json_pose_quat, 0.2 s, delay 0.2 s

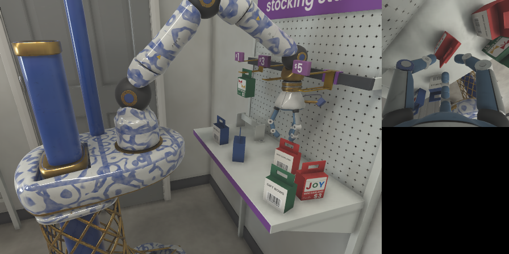R 520 -203 135, -4 -9 -100, -98 -21 5, 42, tips 0 -29 147, 25 14 147, -25 14 147. Base. Camera -79 -716 461, 39 84 -38, 90 -43 -2
{"arm": {"position": [0.520, -0.203, 0.135], "rotation": [0.046, 0.778, -0.626, 0.014], "gripper": 0.042, "thumb": [0.000, -0.029, 0.147], "index": [0.025, 0.014, 0.147], "middle": [-0.025, 0.014, 0.147]}, "base": [0.000, 0.000, 0.000]}

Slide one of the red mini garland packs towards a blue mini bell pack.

{"arm": {"position": [0.525, -0.218, 0.118], "rotation": [0.051, 0.754, -0.654, 0.019], "gripper": 0.043, "index": [0.025, 0.015, 0.147], "middle": [-0.026, 0.015, 0.147]}}
